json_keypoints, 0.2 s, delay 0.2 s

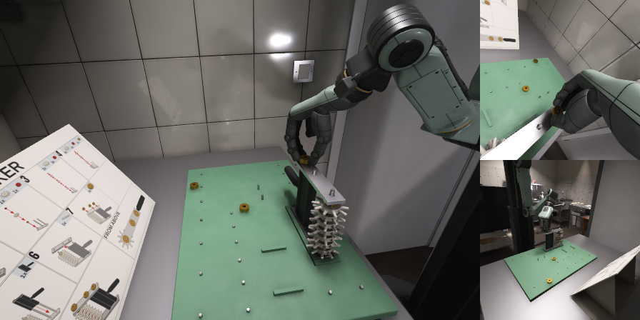R 489 19 189, 1 0 -100, 58 -82 0, 18, tips 19 37 149, 31 74 150, 8 75 150, -14 52 67. Base. Camera 631 481 422, 2 -89 -46, -100 0 -4
{"arm": {"points": [488.0, 19.4, 309.3, 477.6, 35.1, 189.2, 499.8, 3.7, 189.3], "thumb": [19.2, 36.8, 148.7], "index": [30.9, 74.1, 149.8], "middle": [7.9, 74.5, 150.0], "ring": [-13.6, 51.9, 67.1]}, "base": [0.0, 0.0, 0.000]}

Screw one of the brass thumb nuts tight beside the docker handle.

{"arm": {"points": [489.2, 19.4, 309.5, 476.6, 36.1, 189.5, 501.1, 2.8, 189.5], "thumb": [19.2, 35.7, 148.7], "index": [30.8, 75.1, 149.8], "middle": [8.0, 75.6, 150.0], "ring": [-13.6, 51.8, 66.7]}, "base": [0.1, 0.0, 0.000]}
